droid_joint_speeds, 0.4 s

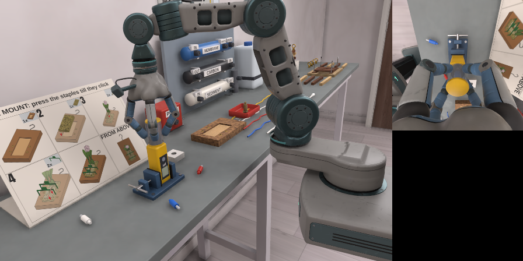R joints 8 -39 11 87 0 82 86, 545 168 1024, 0 0 -100, 57 -82 0, 36, tips 0 -27 156, 27 0 157, 0 27 156, -27 0 157. Torso joints 531. Base. Camera 106 763 1307, 43 -82 -37, -90 -44 -7

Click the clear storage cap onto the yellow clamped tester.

[-0.01, 0.01, 0.00, -0.03, 0.00, 0.04, -0.01, 0.75, 0.000, -0.036, 0.012, 0.062, 0.000, 0.027, 0.000, 0.063, 0.027, -0.059, 0.000, 0.027, 0.000, 0.000, 0.000, 0.000]
